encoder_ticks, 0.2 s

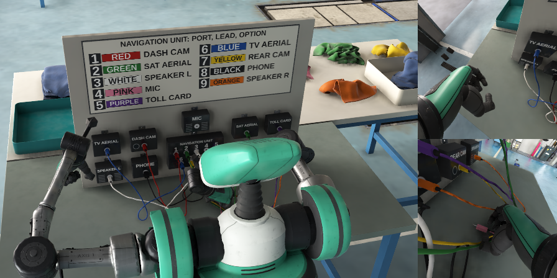R joints 108 6 -123 85 -102 94 0, 538 -70 4, 35 -3 -93, -6 -100 1, 14, tips 18 26 107, 17 67 108, 6 43 74, -10 41 66, -21 39 60. L joints 125 91 -91 117 -98 90 -97, 459 389 249, 10 -40 -91, -62 -74 26, 10, tips 17 -29 106, 18 -65 108, 6 -44 74, -10 -40 66, -21 -39 59. Torso joints 203. Base. Camera -833 367 1272, 79 -23 -57, -25 -97 3
3280,2113,649,3017,889,3119,2049,14,18,26,107,17,67,108,6,43,74,-10,41,66,-21,39,60,3469,3087,1011,3383,931,3075,949,10,17,-29,106,18,-65,108,6,-44,74,-10,-40,66,-21,-39,59,203,0,0,2048

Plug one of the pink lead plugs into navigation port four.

3278,2111,648,3015,887,3117,2049,14,17,26,107,17,67,108,6,44,74,-10,41,66,-21,39,60,3469,3087,1011,3383,931,3075,950,10,17,-29,106,18,-65,108,6,-44,74,-10,-40,66,-21,-39,60,203,0,0,2048
